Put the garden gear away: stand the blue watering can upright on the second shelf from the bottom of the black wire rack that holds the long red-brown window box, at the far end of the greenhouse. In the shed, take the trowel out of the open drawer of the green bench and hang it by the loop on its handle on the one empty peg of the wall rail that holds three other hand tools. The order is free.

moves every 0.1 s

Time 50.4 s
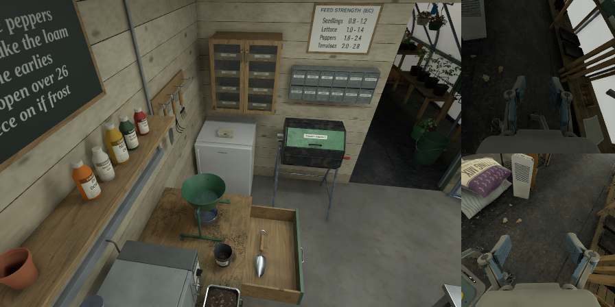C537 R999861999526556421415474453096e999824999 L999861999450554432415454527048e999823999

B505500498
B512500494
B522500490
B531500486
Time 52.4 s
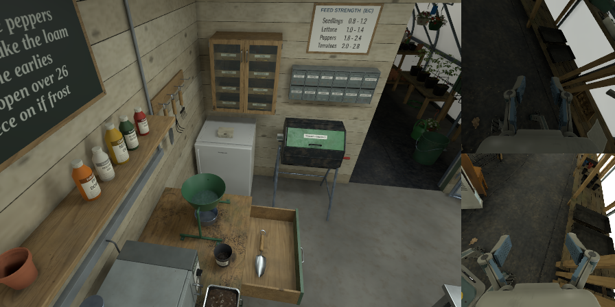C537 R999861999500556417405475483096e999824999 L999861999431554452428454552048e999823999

B524500489
B515500493
hold
B503500500
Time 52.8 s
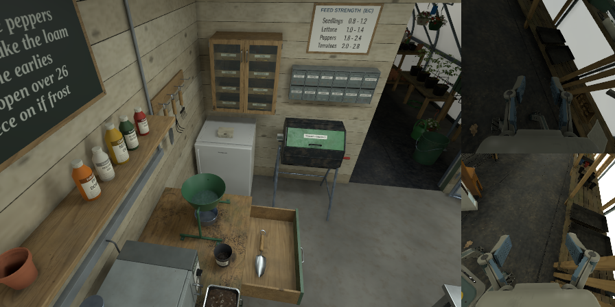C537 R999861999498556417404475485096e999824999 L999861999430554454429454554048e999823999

B506500501
B512500503
B517500504
B522500505
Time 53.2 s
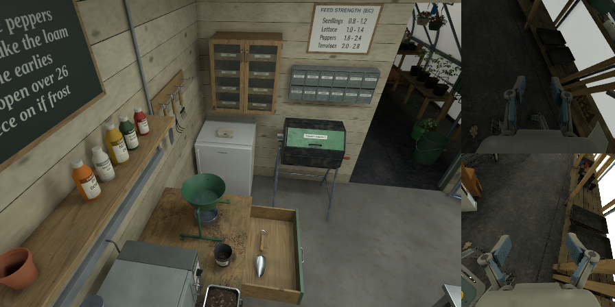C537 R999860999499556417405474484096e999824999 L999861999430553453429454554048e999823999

B527500506
B532501507
B536501507
B541500508
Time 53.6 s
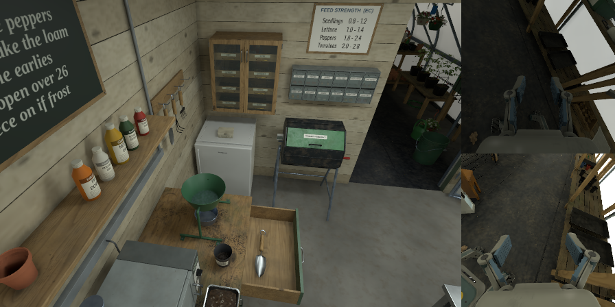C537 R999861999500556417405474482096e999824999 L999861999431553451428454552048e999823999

B545500510
B549501511
B552501511
B556501512
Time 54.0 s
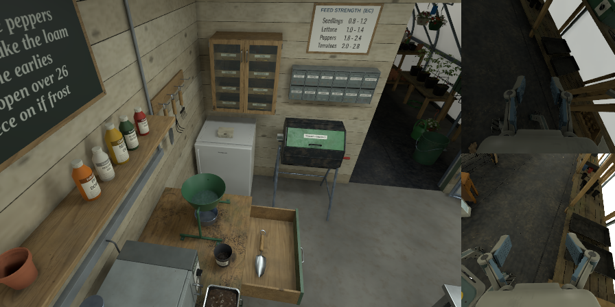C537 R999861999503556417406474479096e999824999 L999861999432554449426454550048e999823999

B559501513
B563501513
B565501514
B567501514
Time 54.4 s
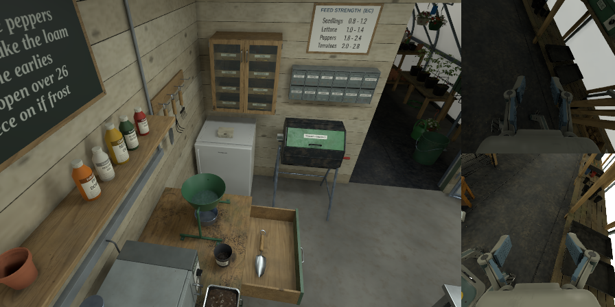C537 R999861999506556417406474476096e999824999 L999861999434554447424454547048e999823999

B569501515
B571502515
B573502516
B574501516
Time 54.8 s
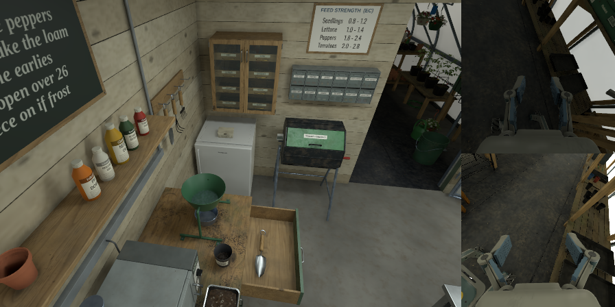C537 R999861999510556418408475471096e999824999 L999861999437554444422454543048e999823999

B574501516
B575501516
B575502516
B575502516
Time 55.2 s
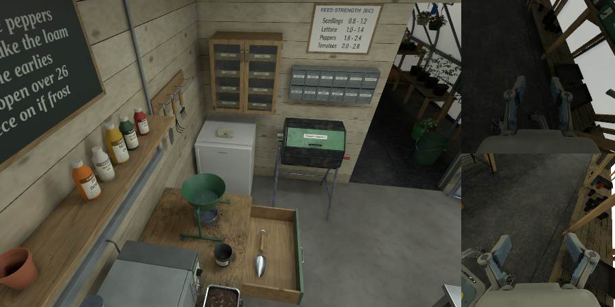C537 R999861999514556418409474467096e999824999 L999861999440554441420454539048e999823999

B574502516
B573501516
B571501515
B570501515
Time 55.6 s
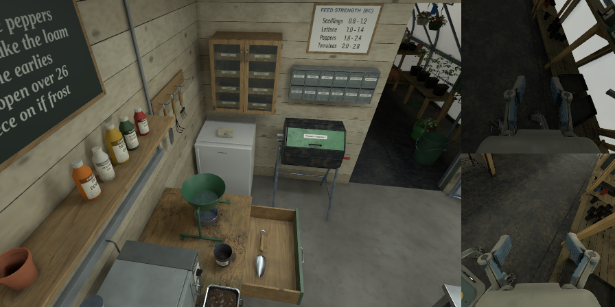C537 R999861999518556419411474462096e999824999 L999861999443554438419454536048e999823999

B568501514
B566501514
B563501514
B561501513
